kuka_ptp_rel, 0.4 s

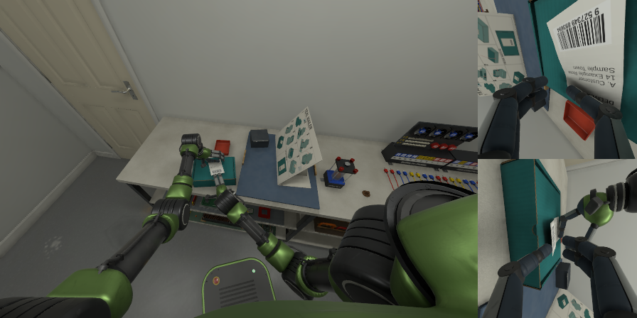R joints -36 -5 109 -16 -74 29, 551 2 120, 95 11 -29, 29 4 96, 15, tips 0 -16 145, 12 16 146, -12 15 146. L joints -12 37 59 5 -83 -87, 690 -25 104, 3 -73 -68, 25 66 -71, 28, tips 0 22 145, 12 -23 147, -12 -23 147. Torso joints 644. Base. Head -12 52. Camera 102 -16 844, 60 -13 -79, -21 -98 0

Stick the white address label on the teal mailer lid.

R: PTP_REL {A1 6.32, A2 0.73, A3 3.12, A4 10.37, A5 -5.71, A6 0.37}
R: GRIP(30.1)
R: SET_thumb({thumb_x 0.0, thumb_y -8.1, thumb_z 0.2})
R: SET_index({index_x 0.0, index_y 6.9, index_z 0.0})
R: SET_middle({middle_x 0.0, middle_y 7.7, middle_z -0.1})
L: GRIP(62.1)
L: SET_thumb({thumb_x 0.0, thumb_y 1.2, thumb_z 0.0})
